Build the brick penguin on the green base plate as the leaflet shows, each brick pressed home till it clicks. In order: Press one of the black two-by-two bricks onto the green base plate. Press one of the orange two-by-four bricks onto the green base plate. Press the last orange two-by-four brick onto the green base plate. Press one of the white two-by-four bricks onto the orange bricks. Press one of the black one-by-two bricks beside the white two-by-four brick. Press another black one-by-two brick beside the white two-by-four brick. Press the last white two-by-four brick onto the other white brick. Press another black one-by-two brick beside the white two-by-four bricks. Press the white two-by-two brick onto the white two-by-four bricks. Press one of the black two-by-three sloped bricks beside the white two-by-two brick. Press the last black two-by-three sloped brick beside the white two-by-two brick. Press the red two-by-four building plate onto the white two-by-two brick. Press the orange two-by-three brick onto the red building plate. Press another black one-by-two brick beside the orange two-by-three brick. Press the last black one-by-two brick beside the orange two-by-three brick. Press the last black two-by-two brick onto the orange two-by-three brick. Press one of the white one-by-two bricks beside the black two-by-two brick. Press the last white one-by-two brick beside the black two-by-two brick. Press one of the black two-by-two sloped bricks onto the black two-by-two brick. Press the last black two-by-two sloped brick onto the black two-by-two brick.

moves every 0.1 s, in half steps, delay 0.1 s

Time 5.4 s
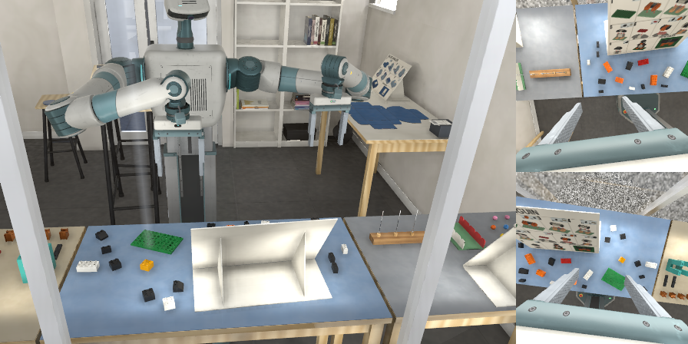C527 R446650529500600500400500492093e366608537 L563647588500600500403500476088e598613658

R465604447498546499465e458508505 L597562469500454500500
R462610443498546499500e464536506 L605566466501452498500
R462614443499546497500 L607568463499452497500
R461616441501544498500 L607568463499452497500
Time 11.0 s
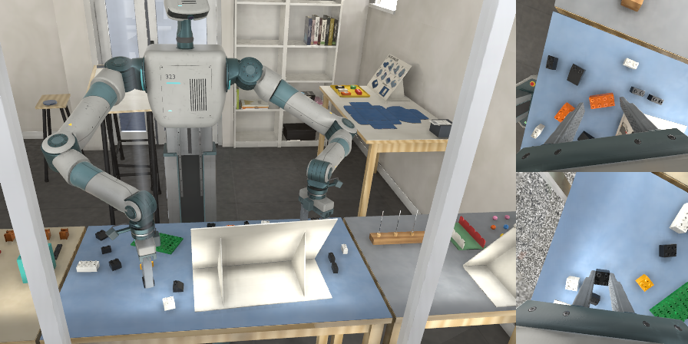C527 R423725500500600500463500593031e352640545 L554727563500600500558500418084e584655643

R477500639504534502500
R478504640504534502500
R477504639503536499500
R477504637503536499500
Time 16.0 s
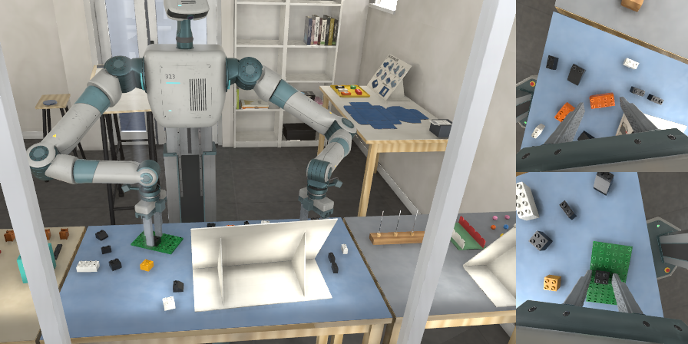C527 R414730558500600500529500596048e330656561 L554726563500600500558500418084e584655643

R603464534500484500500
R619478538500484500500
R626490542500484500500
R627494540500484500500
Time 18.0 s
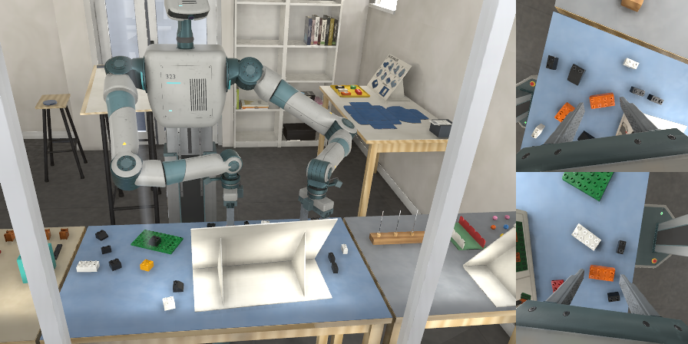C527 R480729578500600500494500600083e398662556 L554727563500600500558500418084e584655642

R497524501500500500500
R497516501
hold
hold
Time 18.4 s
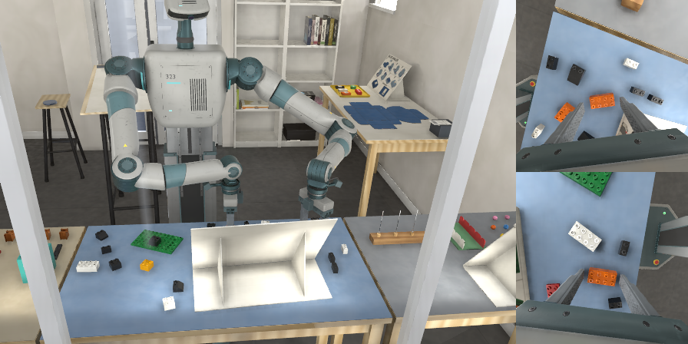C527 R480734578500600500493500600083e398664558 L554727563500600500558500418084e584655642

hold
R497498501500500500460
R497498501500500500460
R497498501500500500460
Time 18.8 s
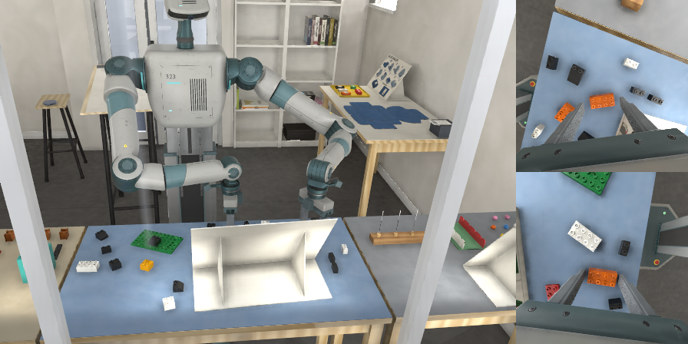C527 R480735578500600500493500600064e398664558 L554727563500600500558500418084e584655642

R499498502500500500490
R499484502500500500490
R499462502498502499490
R479442497498506499500
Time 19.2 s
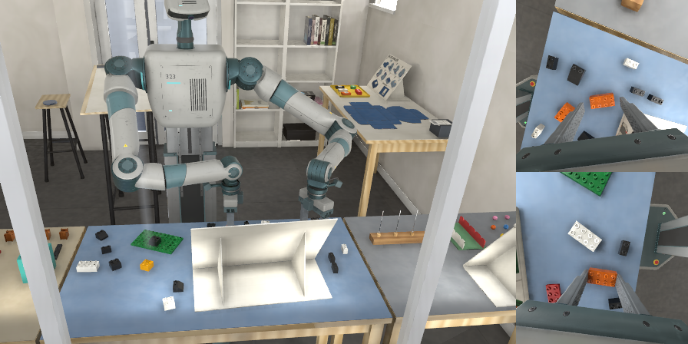C527 R480733578500600500494500600062e398664558 L554727563500600500558500418084e584655642

R446434493500510500500
R410442486502512501500
R384458480502514501500
R369478480502516501500
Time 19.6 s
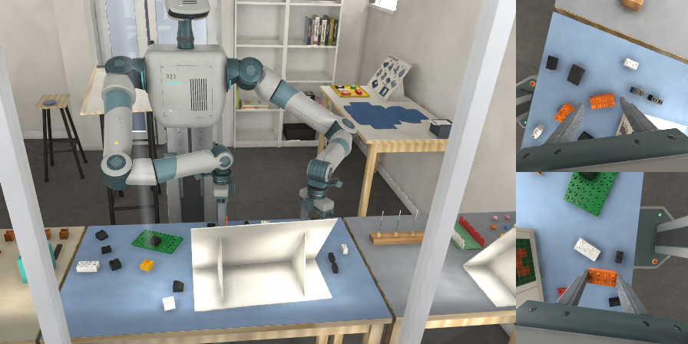C527 R471723576501600500499500600062e391660553 L555727563500600500558500418084e584655642

R363486477500516500500
R361492477499516502500
R361492477501514503500
R361496477501514503500
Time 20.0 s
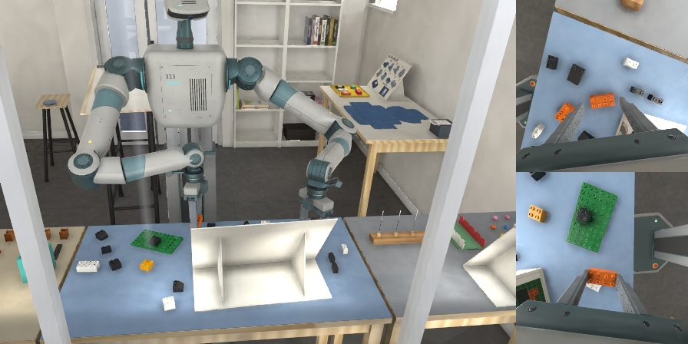C527 R447721572501600499509501600062e367658551 L554727563500600500558500418084e584655642

R363498477502514501500
R363502477500516500500
R365504478500516500500
R377516480499516502500
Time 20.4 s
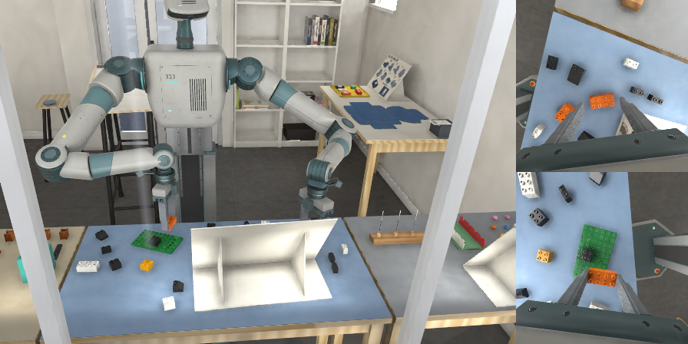C527 R423721568501600500518500598062e341655555 L554727563500600500558500418084e584655643

R402532484501516503500
R434544490501512503500
R465546495500508500500
R487534499
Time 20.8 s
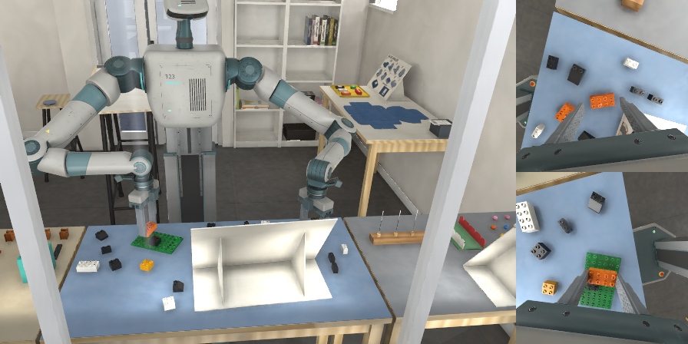C527 R407726565500600500527500596062e323653562 L554726563500600500558500418084e584655643

R497520501
hold
R499500502
hold
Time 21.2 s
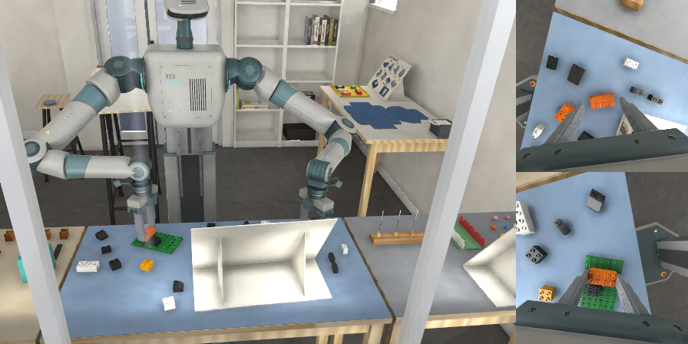C527 R406730565500600500528500596062e321655565 L554727563500600500558500418084e584655643

hold
R504502502
R508506501500502500500
R510508502
R506508501
R502506501
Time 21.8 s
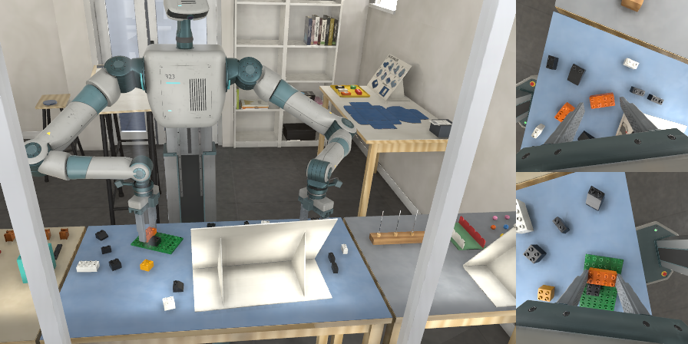C527 R407731565500600500528500596062e322656564 L554727563500600500558500418084e584655642

R500504500
R499504502
R499504502
R499510502
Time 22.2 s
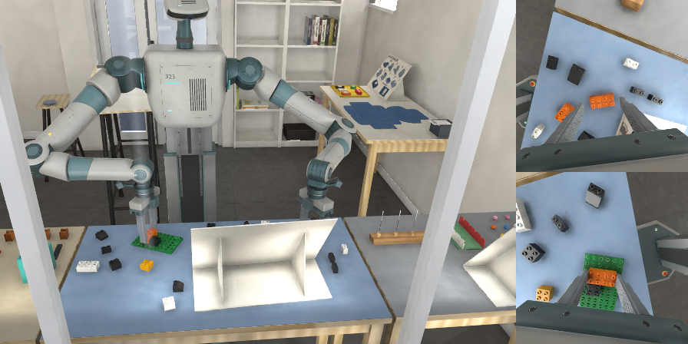C527 R408732564500600500528500596062e323657564 L554727563500600500558500418084e584655642

R499516502
R499522502
R499526502
hold
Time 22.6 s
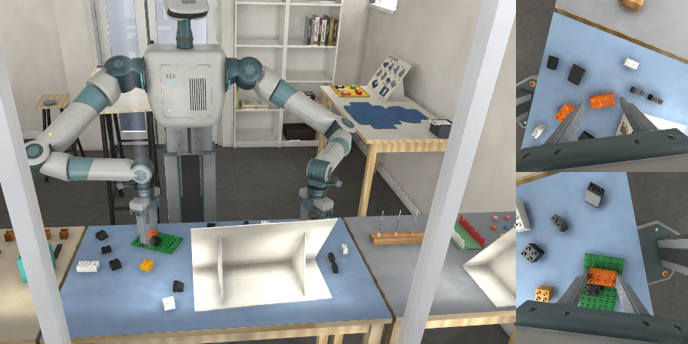C527 R408733565500600500528500596062e323657565 L554726563500600500558500418084e584655642

hold
R499510502
R499502502
hold
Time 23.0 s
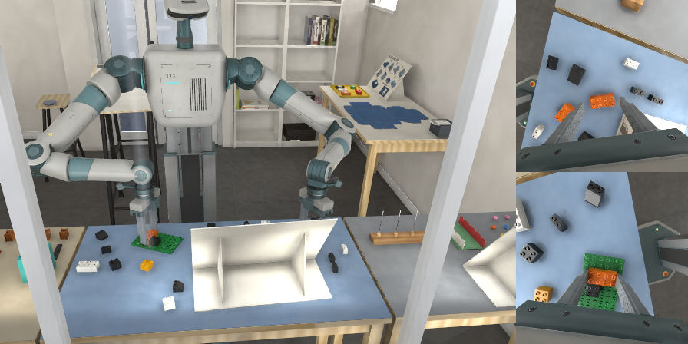C527 R408733565500600500528500596062e323657565 L554727563500600500558500418084e584655642

R499500502
hold
hold
hold
R499500502500500500518 L497512501
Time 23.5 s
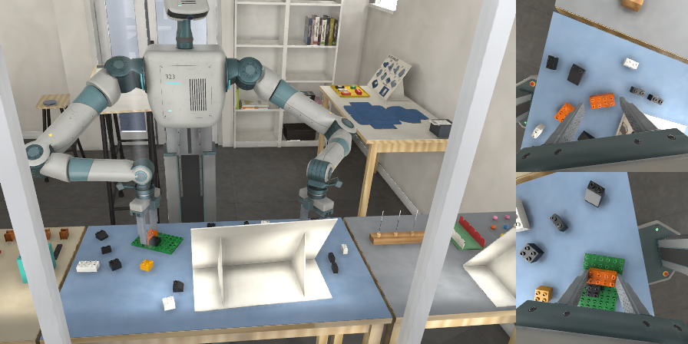C527 R408733564500600500528500596062e323657565 L554726563500600500558500418084e584655642

L497528501498500499500
L497538501
R497496501 L499536502
R497476501501498498500 L499528502
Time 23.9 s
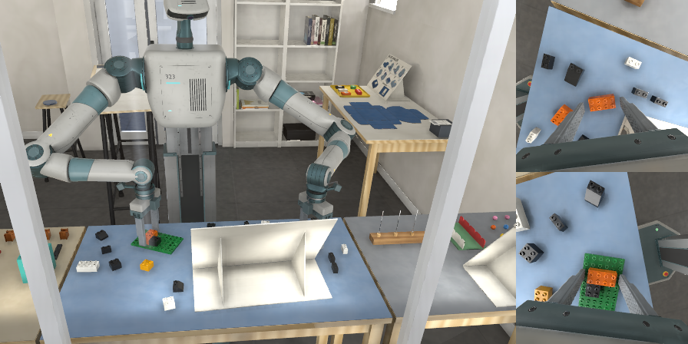C527 R408733564500600500528500596080e323657565 L554731563500600500558500418084e583657643

R493454497501496498500 L499518502500500500488
R472444474500492500500
R444448448500486500471 L497500501500500500460
R421462422500482500500 L497496501498500499460
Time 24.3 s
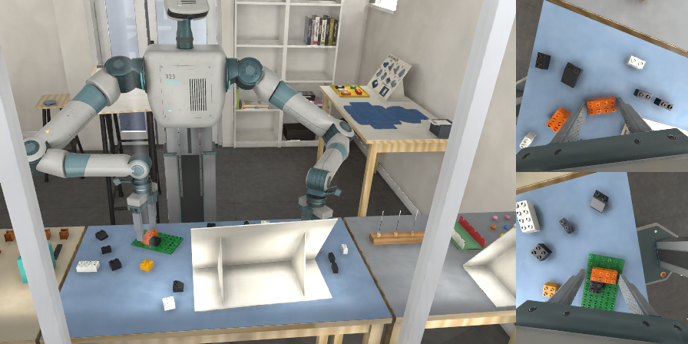C527 R405726562500600500525500597080e321654564 L555735563500600500558500418063e582658643

R410478409500482500500 L497496501498500499490
R405492404500482500500e438442520 L499496502500500500490
R405496404500482500500 L499498502500500500490
R405496404500480500500
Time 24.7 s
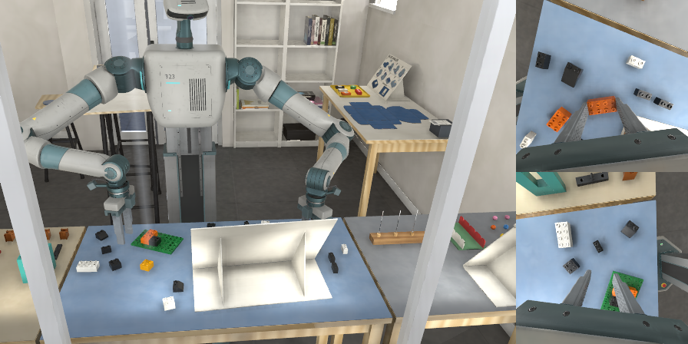C527 R390723546500600500514500599051e310643566 L554734563500600500558500418063e582658643

R406498407500480500500 L499494502
R414504413498482499500 L499476502
R426512425498482499500 L495454502500504500500
R444520444497482501500 L469438501500510500500
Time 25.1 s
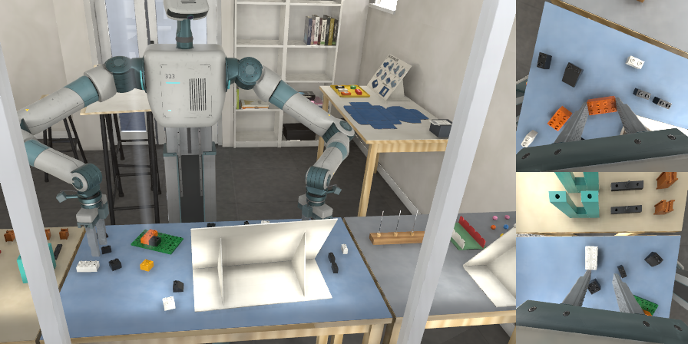C527 R374723530501600501502499600051e302636570 L554732563500600499558499418063e583658643

R462526463499482502500 L436436500500518500500
R480520482499488502500 L402452499501522498500
L380472498503524499500
L369486498502524501500
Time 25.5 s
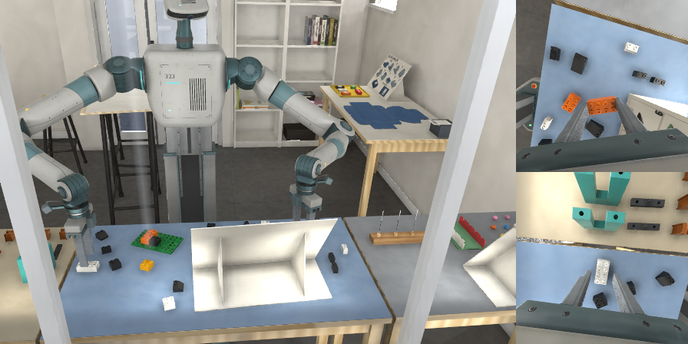C527 R368727523500600501493499600051e301636571 L543723563501600499549499413063e582657640

L367494497502524501500
R499498502 L367496497500524500500
L367496499500524500500
L367496499500524500500
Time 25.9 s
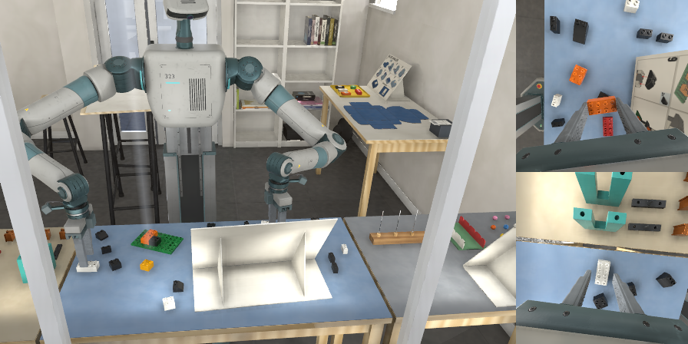C527 R368727523500600501493499600051e301636571 L519722562501600500535500406063e573665629

L367496499499524502500e426540427
L367496497499524502500e420534424
L367496497499524502500e415532426
L367496497502524501500e408530427
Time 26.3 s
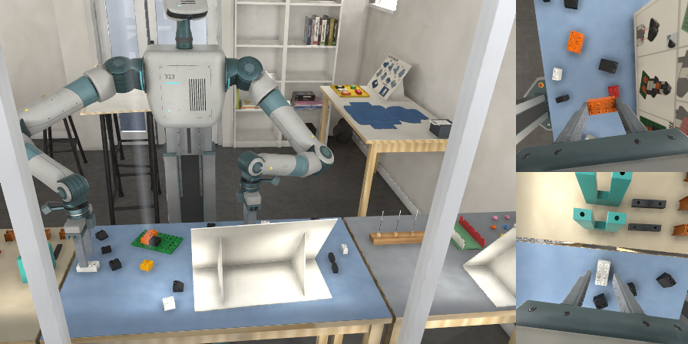C527 R367727523500600501493499600051e301636571 L495721561501600499521499402063e560673616

L368496500502524501500e402526429
L367496499500524500500e400522430
L367496499499524502500e397518436
L369496498499524502500e394514439
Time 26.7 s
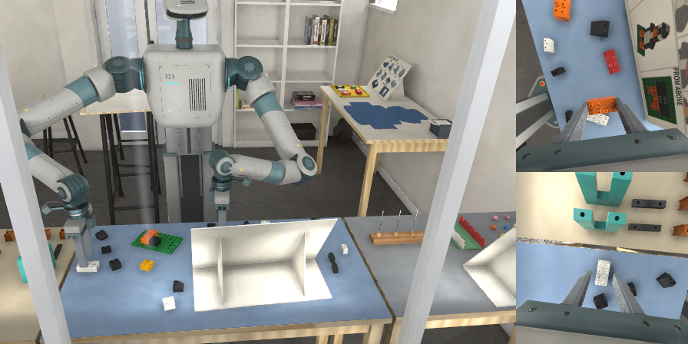C527 R367727523500600501493499600051e301636571 L472721560501600500506500400063e543678604

L369494498499524502500e401496433
L369496498499524502500e403480428
L369496498499524502500e400478435
L371502499499524502500e393486449
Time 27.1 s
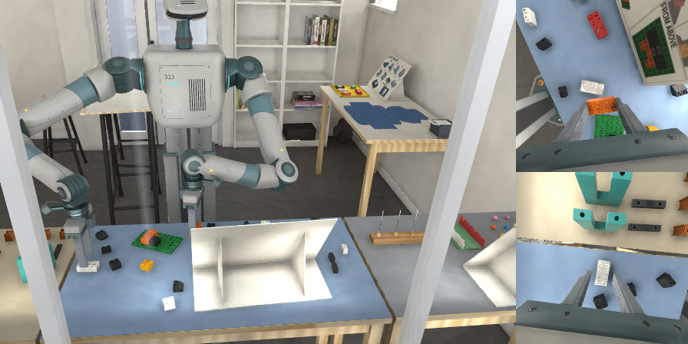C527 R367727523500600501493499600051e301636571 L448721560501600500491500400063e525678592

L377508499499524502500e394494463
L399524500499524502500e412498476
L426538499499522502500
L461544500499516502500
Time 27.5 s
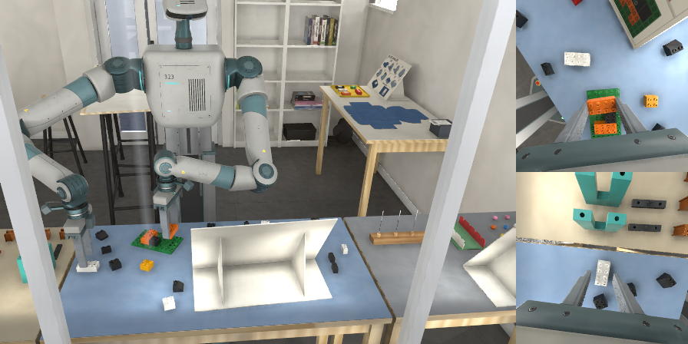C527 R367727523500600501493499600051e301636571 L427724559501600500477501403063e507676584

L484540502
L498524504
hold
L502500501
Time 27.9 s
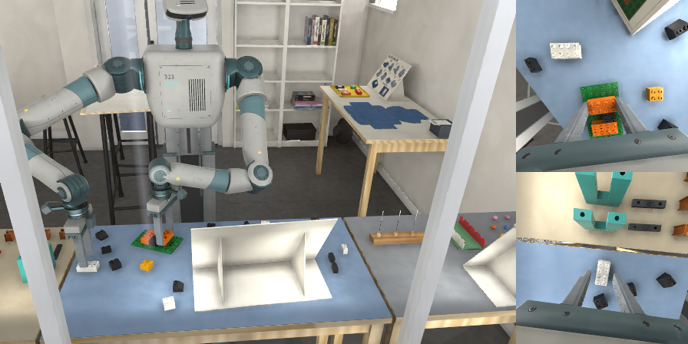C527 R367727523500600501493499600051e301636571 L424730559500600500472500404063e503678585

hold
hold
L501498503
hold
R503498503 L503500503
R505496502 L505500504
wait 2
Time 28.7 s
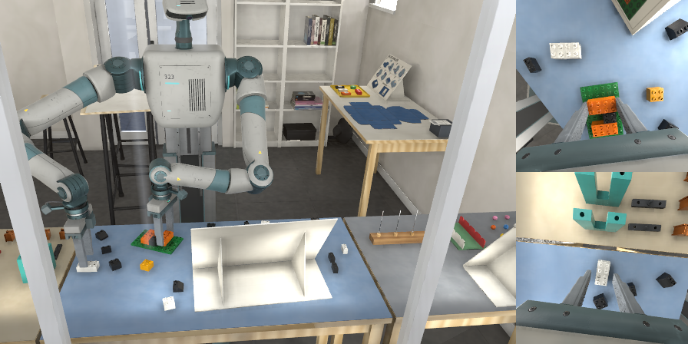C527 R367727523500600501493499600051e301636571 L424730559500600500472500404063e503678585

R501498503
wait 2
L498500504498502499500
L498502505
L496504505
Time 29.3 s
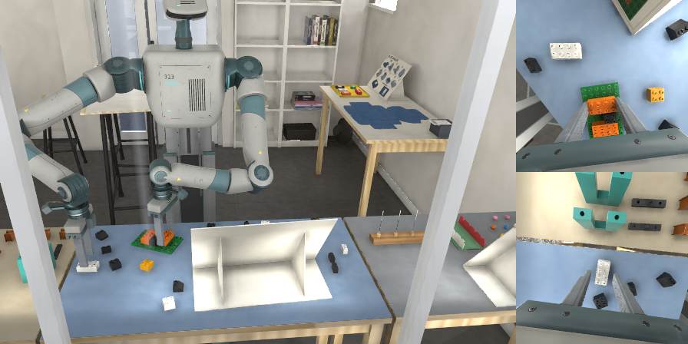C527 R368727523500600501493499600051e301636571 L424730559500600500471500404063e503678585

L498506504
L499506502
L501504503
L501504503
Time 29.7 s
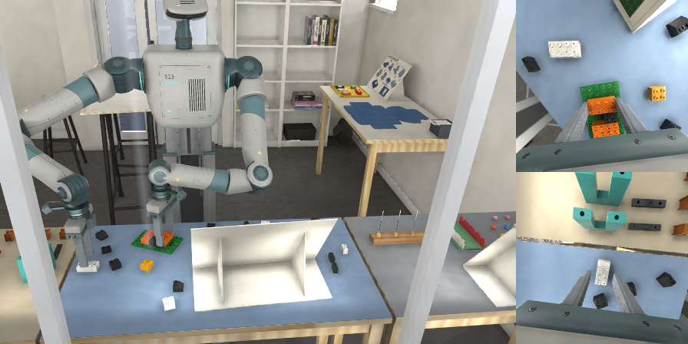C527 R368727523500600501493499600051e301636571 L423732560500600499471500404063e503679586

L501504503
L501510503
L501514503
L501520503
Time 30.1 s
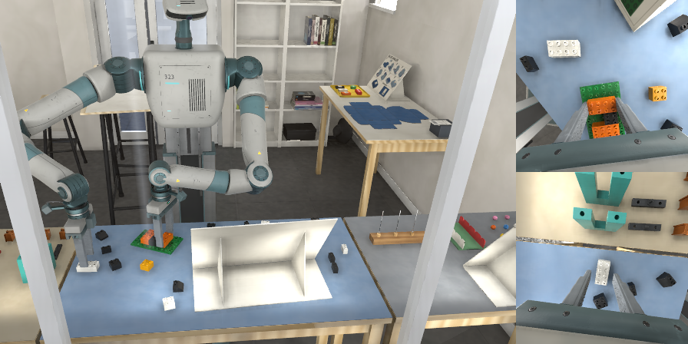C527 R368727523500600501493499600051e301636571 L423733560500600499471500404063e503679586

L501524503
hold
hold
L501510503
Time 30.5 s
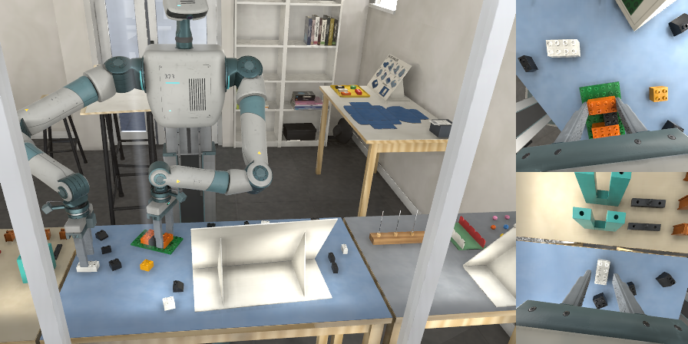C527 R368727523500600500493500600051e301636571 L423733560500600499471500404063e502679586

R502498501 L501502503
L503500503
hold
hold
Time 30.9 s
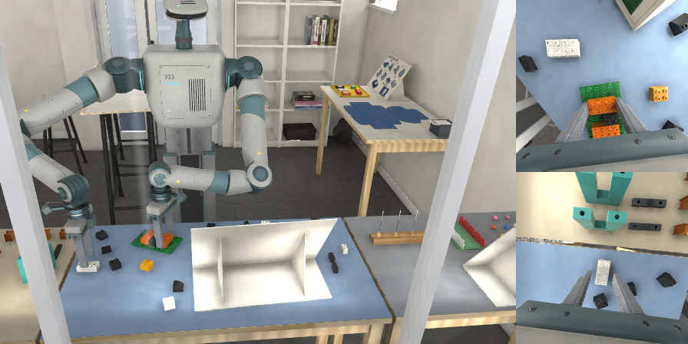C527 R368727523500600501493499600051e301636571 L423733560500600499471500404063e503680586

R500512504 L501500503500500500518
R498528505498500499500
R498538505
R498534504 L502494501
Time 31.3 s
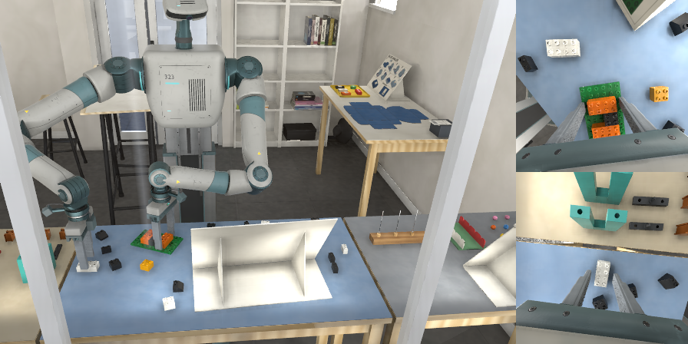C527 R367730523501600500493500600051e301637571 L423734560500600500471500404081e503680587

R501526503 L501476503
R501516503499500502488 L506454505502498501500e505482485
R502506501 L533444519502496501500e528484491
R502500501500500500461 L564446533502492501463e559490505
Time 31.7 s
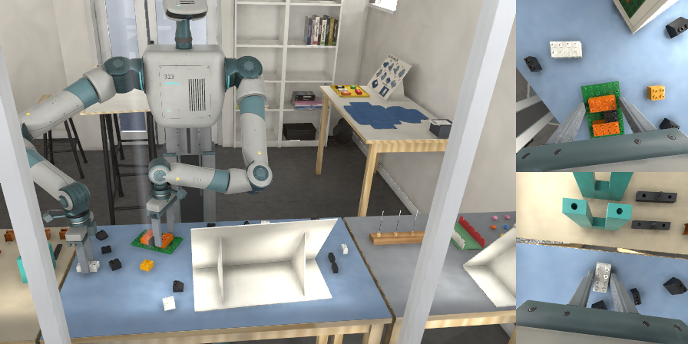C527 R367735523500600500493500600039e302640571 L424729560500600500471500404081e503679586

L596462546500492500500
L613478551500490500500
L622492551500490500500
L625498550501490498500e615502552
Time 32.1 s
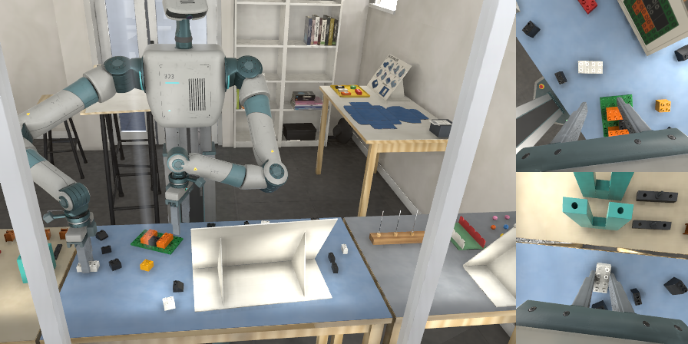C527 R367735523501600500493500600031e302640571 L440723567499600500476499403055e516678589

R501498503 L625498544501490498500e617492553
R501494503 L628498538503490499500
R501476503 L630498533503490499500
R505456504500502500500 L633498527501490498500
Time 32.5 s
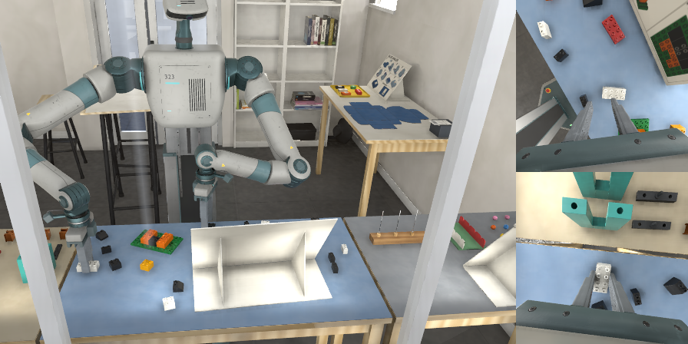C527 R367735523501600500493500600031e302640571 L462722575500600500482500402044e537678599

R521438516500506500500e497474492 L631498522501492498500
R543434535500512500500e504478486 L631498516501492498500
R568446553499516502500 L633498507500490500500
R588466566500516500500 L633500501500490500500e600440576
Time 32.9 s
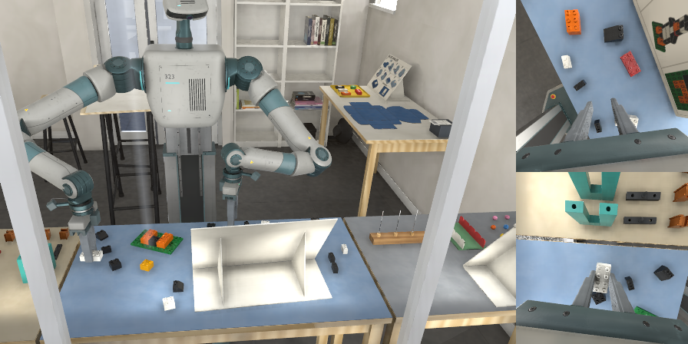C527 R372725527501600499498501600031e301636571 L485722578500600500488500401044e558672612

R598480575502516501500 L632498494500490500500e590434572
R601488577502516501500 L631498487500490500500e580432567
R601490579502516501500 L630498480500490500500
R601492579500516500500 L628498475500490500500
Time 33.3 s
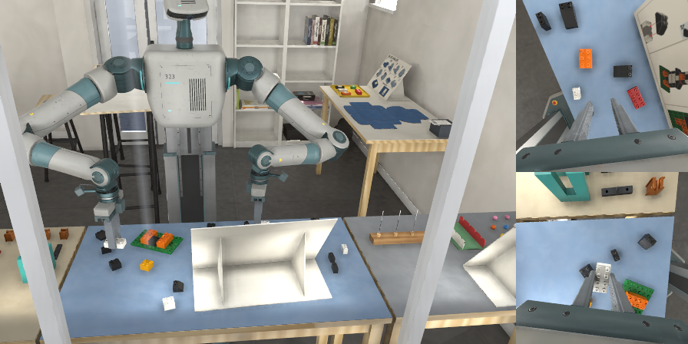C527 R389721539500600500508500600031e308639566 L509722576500600500494500400044e575661626

R598496575501516498500 L627496467501490498500
R595500572501516498500 L625496462499490497500
R581508563501516498500 L622498454498492499500
R568516553500516500500 L620498449498492499500
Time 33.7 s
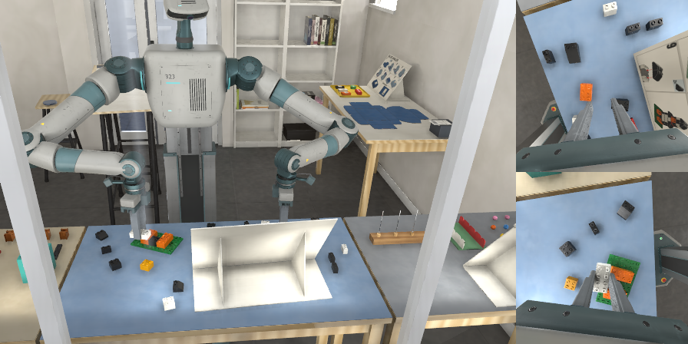C527 R406721552500600500518500598031e320646560 L531722570500600501500501400044e584652635

R546522539500516500500 L618496444498490499500
R528524526500516500500 L613496439498490499500
R512516512 L610498438499490497500
L605498433499490497500e496488470
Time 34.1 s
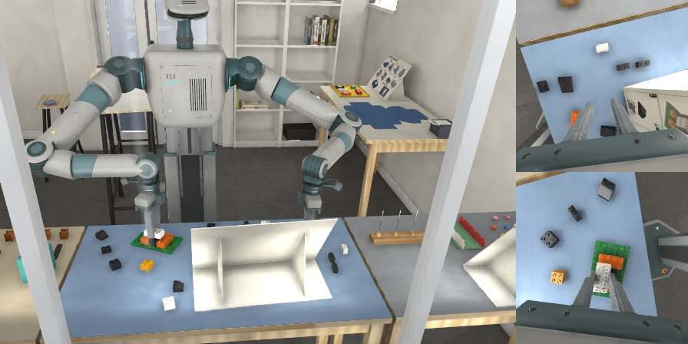C527 R415725558500600500527500596031e329653559 L552722560499600501506501400044e587646637

R501500503501502498500 L592504436499490497500
L581512442498490499500
L558522458498490499500
L537524471499492497500
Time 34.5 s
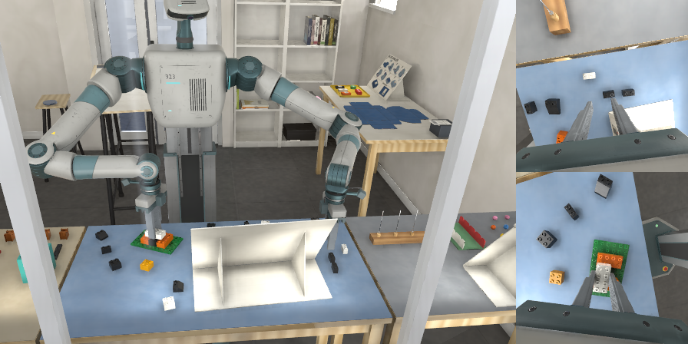C527 R415725558501600500529500596031e330654559 L569724549499600501512501401044e586645632

L517518486499494497500
hold
hold
hold
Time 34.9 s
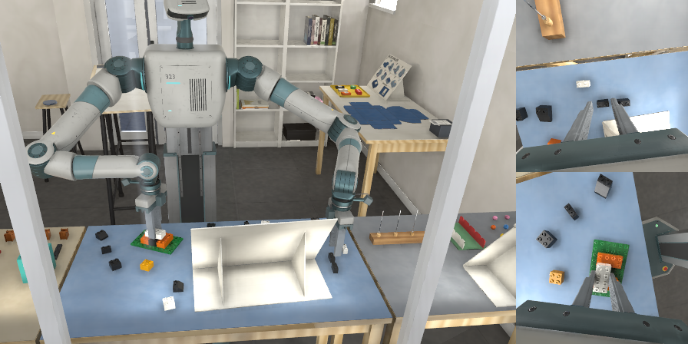C527 R415725559501600500529500596031e330654559 L573727546500600500515500401044e584647629

hold
hold
R496500500 L496498500
R494500499
L496496500
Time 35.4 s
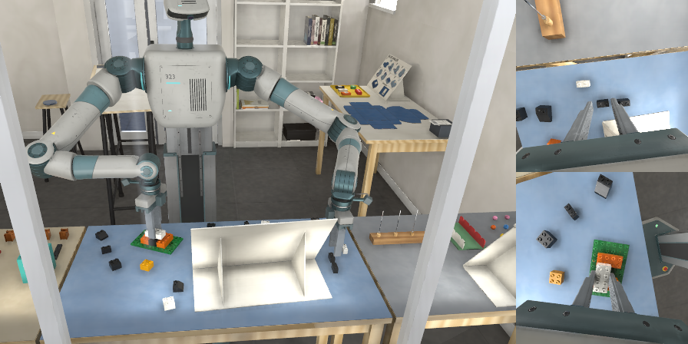C527 R415725558501600500529500596031e330654559 L572727546500600500515500401044e584647629

hold
L497496501
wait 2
R497504503
R495508502500502500500
